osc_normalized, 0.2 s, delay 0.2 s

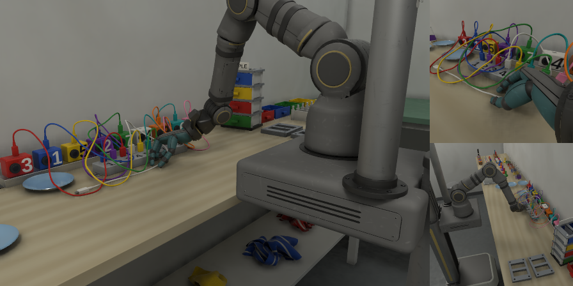R 513 76 11, -9 66 -74, 99 14 0, 7, tips 14 25 104, 13 52 105, 6 37 62. Base. Camera -214 709 326, 62 -74 -26, -77 -64 0

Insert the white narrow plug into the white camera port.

[0.000, 0.000, 0.000, 0.000, 0.000, 0.000, 1.00, 0.000, 0.017, 0.001, 0.007, -0.027, -0.002, 0.000, 0.000, 0.000, 0.000, 0.000, 0.000]
